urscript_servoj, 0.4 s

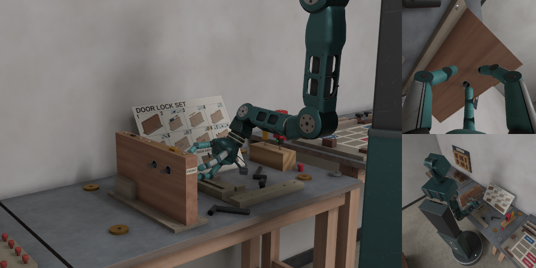R joints 26 -6 98 32 -82 -96, 427 51 138, 46 83 -31, -4 37 93, 52, tips 0 -35 153, 30 17 152, -30 17 152. Torso joints 748. Base. Camera -189 1386 592, 40 -89 -23, -91 -41 0
servoj([0.4508, -0.0975, 1.7106, 0.5583, -1.4390, -1.6714])
rq_move(165)
set_thumb([0.000, -0.035, 0.153])
set_index([0.030, 0.017, 0.152])
set_middle([-0.030, 0.017, 0.152])
set_torso([0.748])
set_base([0.000, 0.000, 0.0000])

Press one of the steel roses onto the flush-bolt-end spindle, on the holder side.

servoj([0.2351, -0.0080, 1.8084, 0.0909, -1.6000, -1.4648])
rq_move(163)
set_index([0.030, 0.018, 0.152])
set_middle([-0.031, 0.017, 0.152])
set_base([0.000, 0.000, 0.0004])
